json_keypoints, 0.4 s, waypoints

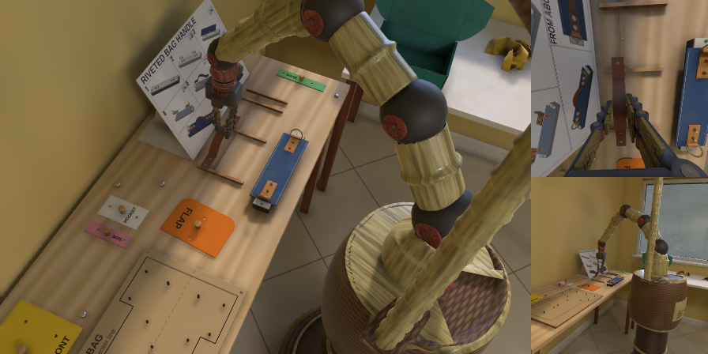R 691 -7 84, 0 0 -100, -92 -39 0, 25. Base. Camera -32 624 1172, 38 -45 -81, -69 -72 7
{"arm": {"points": [690.6, -6.7, 204.3, 711.7, 2.2, 84.4, 670.5, -15.4, 84.2]}, "base": [0.0, 0.0, 0.000]}

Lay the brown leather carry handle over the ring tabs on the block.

{"arm": {"points": [557.7, -67.5, 218.5, 573.4, -60.6, 98.5, 541.7, -74.1, 98.6]}, "base": [0.1, 0.1, 0.000]}
